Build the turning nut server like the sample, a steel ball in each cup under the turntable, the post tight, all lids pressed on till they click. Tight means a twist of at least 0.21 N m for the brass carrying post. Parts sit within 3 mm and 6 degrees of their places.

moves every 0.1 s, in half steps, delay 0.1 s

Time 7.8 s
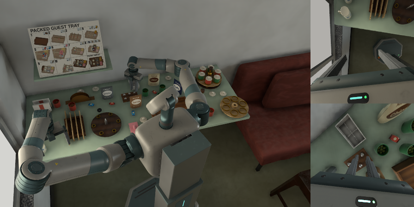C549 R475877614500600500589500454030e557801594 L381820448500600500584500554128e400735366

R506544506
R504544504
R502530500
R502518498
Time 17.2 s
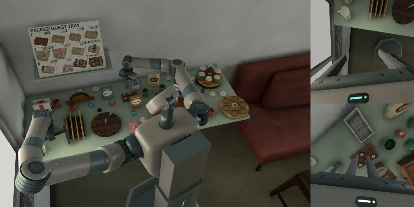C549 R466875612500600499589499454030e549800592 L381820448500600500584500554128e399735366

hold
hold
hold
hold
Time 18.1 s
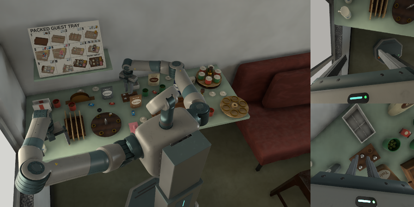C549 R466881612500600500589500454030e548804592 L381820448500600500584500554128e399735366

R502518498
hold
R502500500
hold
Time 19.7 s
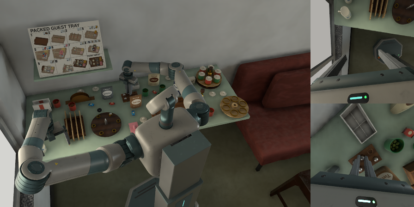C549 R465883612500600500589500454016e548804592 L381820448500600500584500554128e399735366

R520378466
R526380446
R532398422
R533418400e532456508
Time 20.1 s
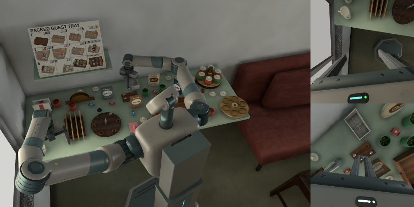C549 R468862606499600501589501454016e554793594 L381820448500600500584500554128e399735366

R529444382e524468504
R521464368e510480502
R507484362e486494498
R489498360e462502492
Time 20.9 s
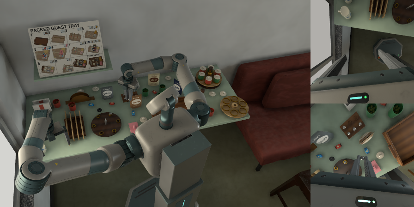C549 R466854564500600501589500454016e544789592 L381820448500600500584500554128e399736366

R427560404
R432578422
R448590446
R468592466
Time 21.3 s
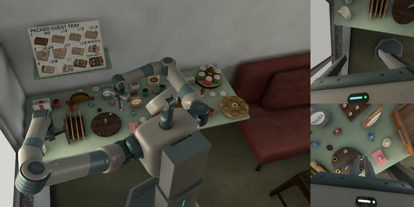C549 R454864549501600500589499454016e528796586 L381820448500600500584500554128e400736366

R486574484
R496550494
R500526498
hold
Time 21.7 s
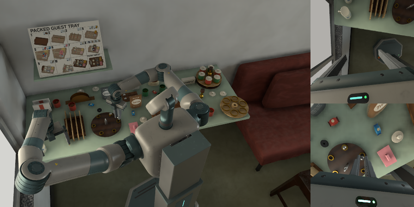C549 R451877546501600500589499454016e526803584 L381820448500600500584500554128e400736366

R502504500500500502500
hold
hold
hold
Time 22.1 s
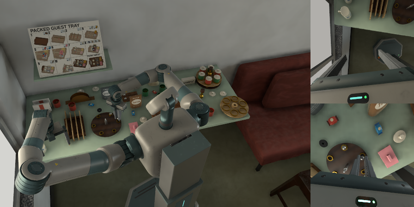C549 R451878546500600500589500454016e527804584 L381820448500600500584500554128e400736366

hold
hold
R502512500
R504524500
R504532498
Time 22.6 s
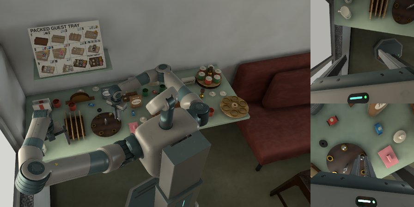C549 R451878546500600500589500454016e527804584 L381820448500600500584500554128e400736366

R504528498
R502520500
hold
hold
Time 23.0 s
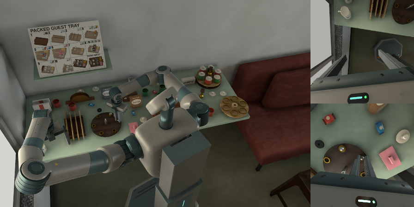C549 R451884546500600500589500454016e527807584 L381820448500600500584500554128e400736366

R502500498500500500515
R502500500500500500511
hold
R502498500
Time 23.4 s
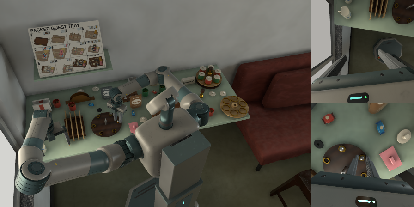C549 R451884546500600500589500454027e527807584 L381820448500600500584500554128e400736366

hold
hold
R502478500
R504456504500496500500
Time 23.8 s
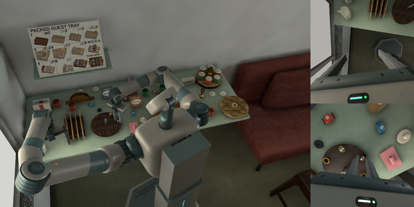C549 R451884546500600500589500454027e527807584 L381820448500600500584500554128e400736366

R510428520502484502500
R518414540504466504503
R526416574506442504500
R531430600508422506500
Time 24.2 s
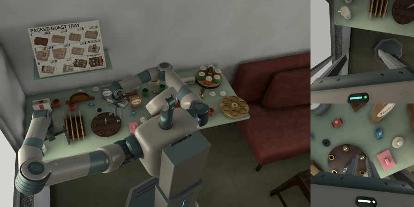C549 R452873550498600501593502464030e529801586 L381820448500600500584500554128e400736366

R531452618512410504500
R527470626514404504500
R521482630516402504500
R515490630518400502500
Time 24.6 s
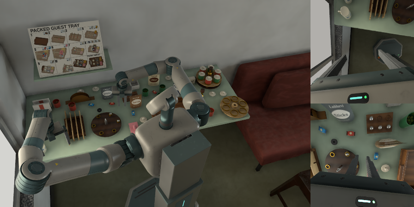C549 R457865569494600506599505515030e541794591 L381820448500600500584500554128e400736366

R507494630520400502500
R499500626520406500500
R493508620516432500500
R491518608510462500500
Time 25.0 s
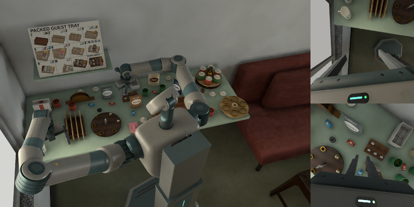C549 R458864591488599510575502566030e550792593 L381820448500600500584500554128e400736366

R489520592
R488520576
R490530554
R492542536
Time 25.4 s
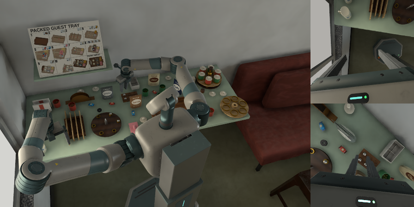C549 R456869608487599511567500574030e549794593 L381820448500600500584500554128e400736366

R496544520
R498534508
R502520502
R502510500
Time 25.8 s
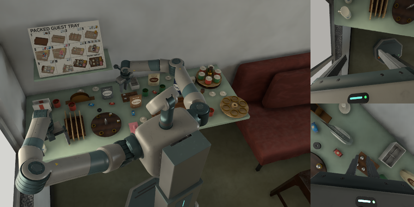C549 R455875610487599512568500574030e548798592 L381820448500600500584500554128e400736366

hold
hold
hold
R504516498
R506534498
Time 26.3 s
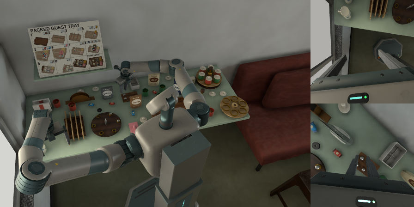C549 R455876610487598512568500574030e548799592 L381820448500600500584500554128e400736366

R506546498
R504546500
R502532500
R504518500
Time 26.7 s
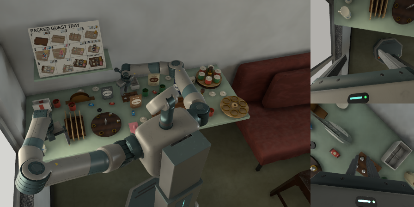C549 R455883610487598512568500574030e547803592 L381820448500600500584500554128e400736366

R504508500
hold
hold
hold
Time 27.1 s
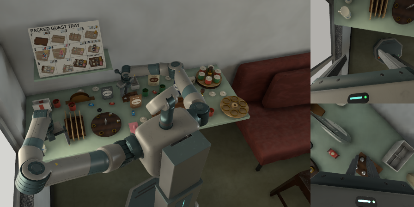C549 R455885610487598512568500574030e547804592 L381820448500600500584500554128e400736366

R502498498500500500483
hold
hold
R502496500
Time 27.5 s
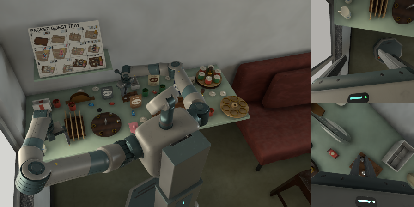C549 R455885610487598512568500574017e547804592 L381820448500600500584500554128e400736366

hold
R502496500500500500495
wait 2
R502478498
R504454496
R506424484
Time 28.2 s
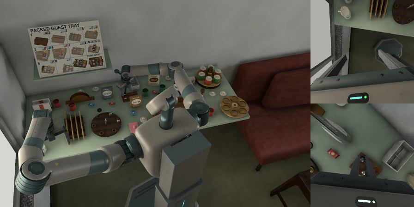C549 R455885610487598512568500574016e547803592 L381820448500600500584500554128e400736366

R510408470
R508412448
R506426430e500454502
R497438408e488460498 Le496500504
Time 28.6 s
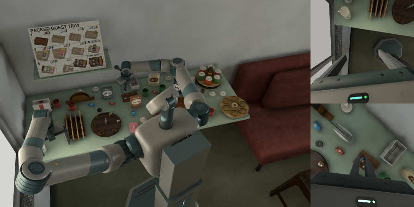C549 R456870605487598512568500574016e550794593 L381820448500600500584500554128e399736366

R483440394498500500500e472464494
R469454380e454476488
R453464376e432482480
R441482376e414490472
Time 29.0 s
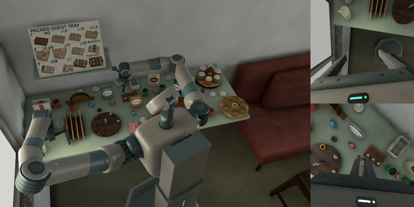C549 R452861587487598512568500574016e544789592 L381820448500600500584500554128e399735366

R431492380e408492467
R425496384e398500459
R419496388e396502453
R413498392e394504445
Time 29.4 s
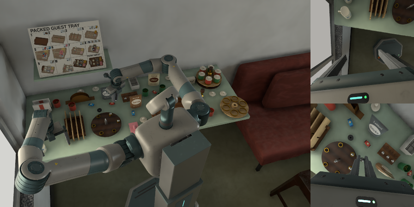C549 R442859570487599512568500574016e532788587 L381820448500600500584500554128e399735366

R409502394
R407510399
R405516403
R407530409
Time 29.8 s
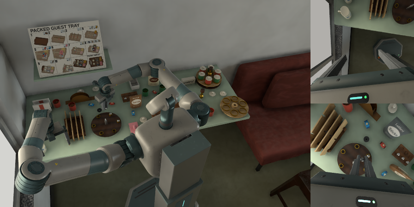C549 R427860552488599511568500574016e513788577 L381820448500600500584500554128e400735366

R414546416
R434564436
R456574458
R480564480
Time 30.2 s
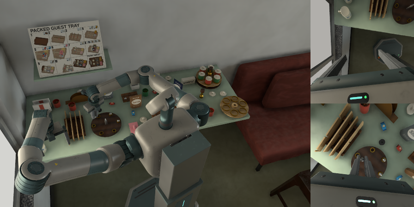C549 R411867538488599511568500574016e497793564 L381820447500600500584500554128e400735366

R494544492
R502524498
hold
hold
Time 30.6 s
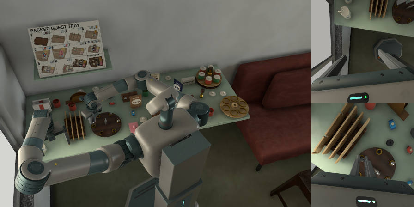C549 R408877535487599512568500574016e495799561 L381820448500600500584500554128e400735366

R502500500
hold
hold
hold
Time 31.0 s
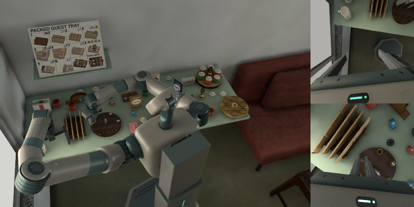C549 R408877535487599512568500574016e494799561 L381820448500600500584500554128e400735366

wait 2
R502512500
R502526500
R504534500
R504530500
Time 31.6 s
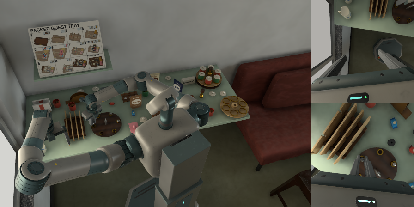C549 R408880536487599511568500574016e494800561 L381820448500600500584500554128e400735366

R504518500
R502510500
hold
R502500498500500500514
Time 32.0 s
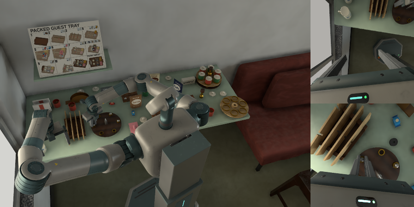C549 R408884536487599512568500574016e494803561 L381820448500600500584500554128e400735366

R502498498500500500511
hold
hold
hold
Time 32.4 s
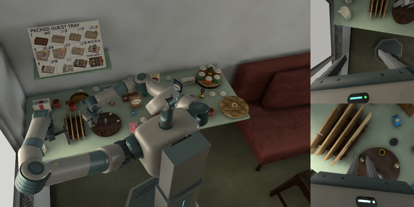C549 R408884536488599512568500574027e494803560 L381820448500600500584500554128e400735366

hold
R504476500
R506452502
R522418508498508502500
R542398514496516502500
R570396526494530502500
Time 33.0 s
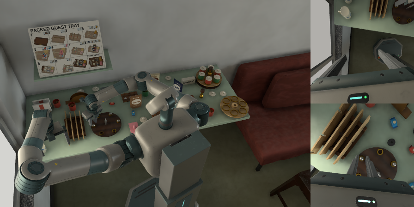C549 R410875536487599511569501572027e497796564 L381820448500600500584500554128e400735366

R592406535492540500500
R610424547490550500500
R618440557490554500503
R622454565488558498500
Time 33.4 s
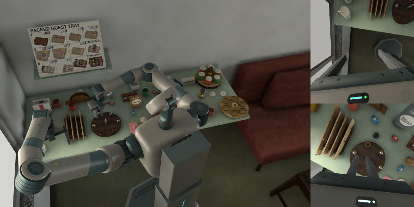C549 R425860542488599510584504554027e511788576 L381820448500600500584500554128e400735366

R622464573488558498500
R618470581488560498500
R614476587490560498500
R609482593490562496500
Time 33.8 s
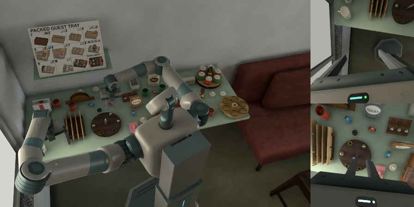C549 R442854553491599508596507528030e525787584 L381820448500600500584500554128e400736366

R601486599492562496500
R593490607492562496500
R585492612492562498500
R579496618492562496500
